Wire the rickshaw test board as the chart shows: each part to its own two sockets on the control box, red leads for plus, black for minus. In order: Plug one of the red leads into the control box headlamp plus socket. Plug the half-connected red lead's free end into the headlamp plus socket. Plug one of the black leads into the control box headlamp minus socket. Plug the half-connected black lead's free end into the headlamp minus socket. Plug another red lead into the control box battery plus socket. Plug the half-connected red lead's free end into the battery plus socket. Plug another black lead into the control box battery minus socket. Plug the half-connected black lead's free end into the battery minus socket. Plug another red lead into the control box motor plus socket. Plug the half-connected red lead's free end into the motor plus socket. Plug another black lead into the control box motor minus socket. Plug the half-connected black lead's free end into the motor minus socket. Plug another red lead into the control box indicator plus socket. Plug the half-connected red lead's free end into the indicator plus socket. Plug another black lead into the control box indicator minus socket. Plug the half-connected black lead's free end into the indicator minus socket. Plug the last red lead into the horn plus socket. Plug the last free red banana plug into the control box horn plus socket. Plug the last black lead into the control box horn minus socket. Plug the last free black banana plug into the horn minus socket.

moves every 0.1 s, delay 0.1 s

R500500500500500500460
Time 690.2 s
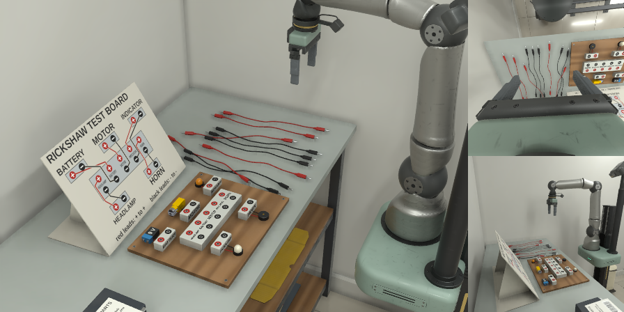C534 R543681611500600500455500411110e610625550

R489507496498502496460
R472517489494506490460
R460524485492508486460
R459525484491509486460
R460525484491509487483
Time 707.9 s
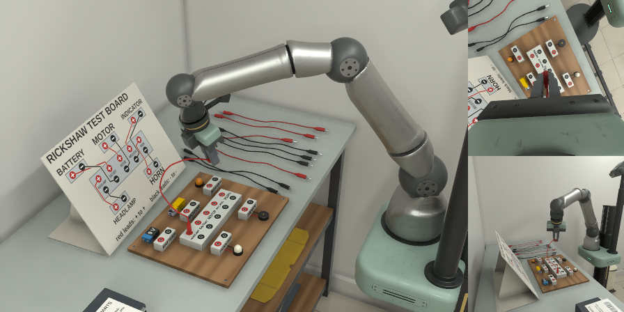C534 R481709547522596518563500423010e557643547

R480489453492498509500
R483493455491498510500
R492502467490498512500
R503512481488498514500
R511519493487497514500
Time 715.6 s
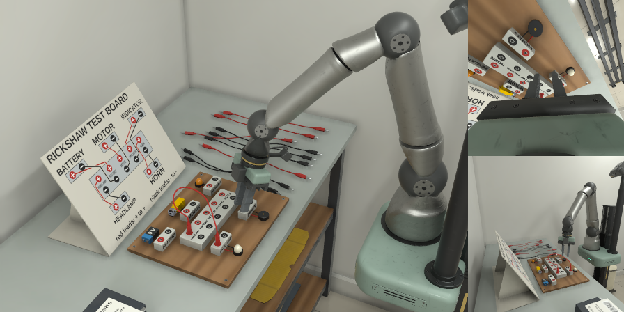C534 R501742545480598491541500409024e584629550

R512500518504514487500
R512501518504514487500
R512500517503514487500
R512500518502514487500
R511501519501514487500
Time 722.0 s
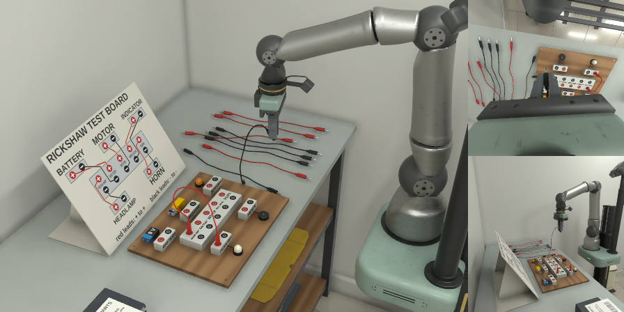C534 R524706566501600500479500402010e611625547

R489515465501487510500
R469519478501486511500
R458521487500486512500
R454521490499486512500
R454521492499487513500
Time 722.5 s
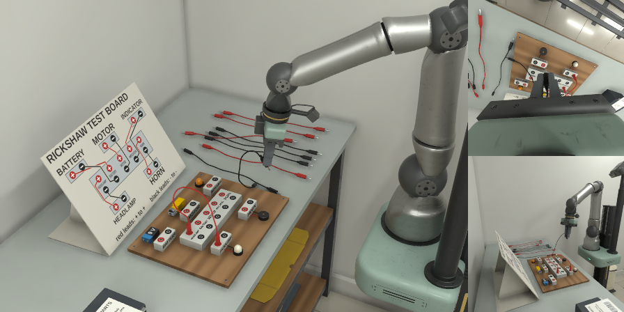C534 R512715552481598499504500400010e605625547

R453522492499487513500
R455522491498486513500
R457523490497487512500
R464523487497488511500
R471523482497489511500
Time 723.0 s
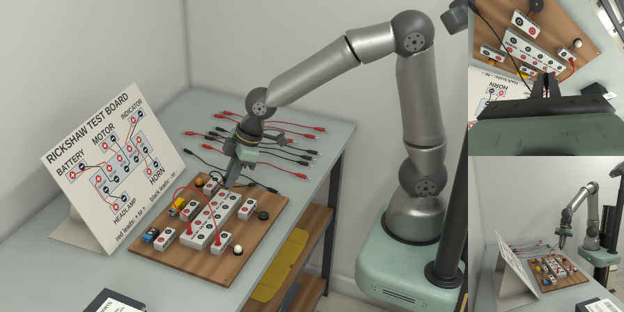C534 R488728546461591488529500404010e587628550

R478523478497491510500
R483522477497492509500
R486521478497493507500
R489519481497494506500
R492516486497496504500
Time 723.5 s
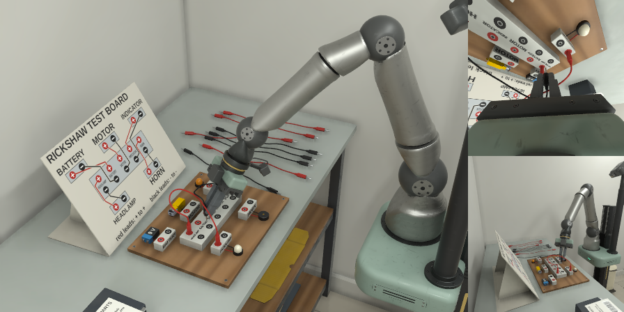C534 R478740533450583476544501410010e575633556

R494513493498498503500
R496508496
R499503499500499500500
hold
hold
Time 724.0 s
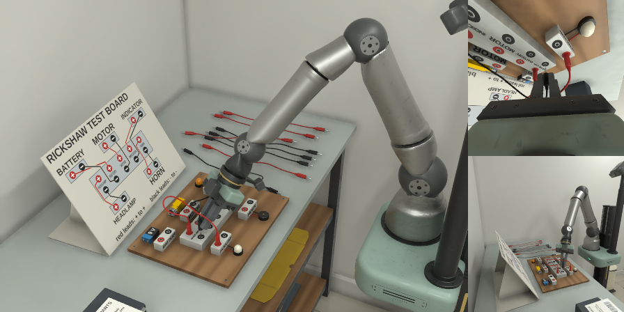C534 R475745530448581473547500412010e571636560

hold
R500503500
R500507501
R500507501
R500505500
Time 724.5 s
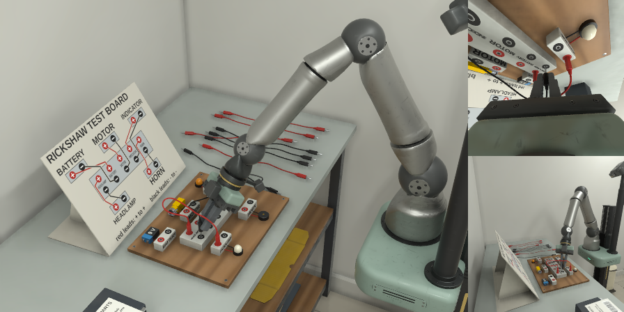C534 R475747531448581472547500412010e569637561

R500505499
R500506500
hold
hold
hold
